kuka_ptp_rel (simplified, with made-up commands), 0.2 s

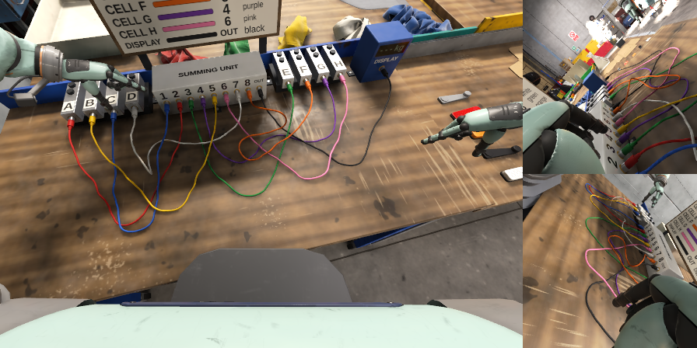R joints 4 102 -11 106 153 -69 -53, 370 -393 143, -1 0 -100, 30 95 0, 61, tips 13 -11 103, 13 89 104, 5 37 62. L joints 45 75 -38 83 153 -75 -51, 508 319 144, 9 -29 -95, -28 91 -30, 60, tips 12 11 103, 13 -88 104, 5 -36 62. Torso joints 269. Base. Head 0 57. Camera 111 -1 527, 45 0 -89, 0 -100 0

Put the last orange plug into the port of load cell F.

R: PTP_REL {A1 0.21, A2 -0.15, A3 -0.13, A4 -0.09, A5 -0.08, A6 -0.15, A7 0.12}
L: PTP_REL {A1 0.08, A2 -0.08, A3 -0.05, A4 -0.09, A5 -0.04, A6 -0.04, A7 0.04}
L: GRIP(60.6)
SET_base({forward 0.0, left -0.1, turn_left -2.32})
